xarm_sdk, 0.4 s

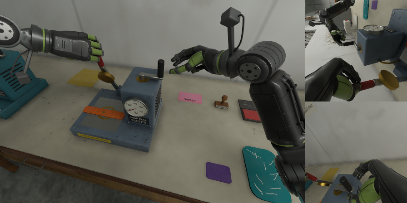R 512 50 312, 0 84 -54, 100 0 0, 42, tips 15 18 124, 24 75 125, 6 75 125, -10 40 66, -21 39 59. L 509 327 311, 83 0 -56, 0 100 0, 0, tips 16 -42 121, 21 -53 123, 4 -59 124, -13 -58 122, -28 -59 109. Camera 102 21 550, 70 17 -70, 24 -97 0
right.set_servo_cartesian([512.0, 49.6, 312.4, 179.9, -57.6, 90.0])
right.set_gripper_position(371)
right.move_thumb(15.1, 18.4, 124.1)
right.move_index(23.6, 75.3, 125.0)
right.move_middle(5.9, 75.4, 124.9)
right.move_ring(-9.9, 39.7, 66.3)
right.move_little(-21.3, 38.8, 59.2)
left.set_servo_cartesian([508.6, 326.8, 311.4, -179.9, 55.8, -179.9])
left.set_gripper_position(0)
left.move_thumb(16.0, -41.7, 120.7)
left.move_index(20.5, -53.5, 122.7)
left.move_middle(4.0, -58.7, 123.6)
left.move_ring(-13.1, -58.0, 122.0)
left.move_little(-27.9, -59.2, 109.3)

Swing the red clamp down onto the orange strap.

right.set_servo_cartesian([511.4, 51.2, 312.5, 179.9, -57.5, 90.0])
right.set_gripper_position(376)
right.move_thumb(15.2, 17.6, 124.0)
right.move_index(23.6, 75.5, 125.0)
right.move_middle(5.9, 75.5, 124.9)
right.move_ring(-10.0, 39.8, 66.5)
right.move_little(-20.7, 38.8, 59.9)
left.set_servo_cartesian([435.1, 330.4, 256.1, -179.9, 55.4, -179.9])
left.set_gripper_position(133)
left.move_thumb(15.0, -31.7, 124.7)
left.move_index(21.5, -61.8, 125.2)
left.move_middle(4.1, -61.6, 124.8)
left.move_ring(-11.9, -63.3, 121.4)
left.move_little(-27.1, -64.4, 109.3)
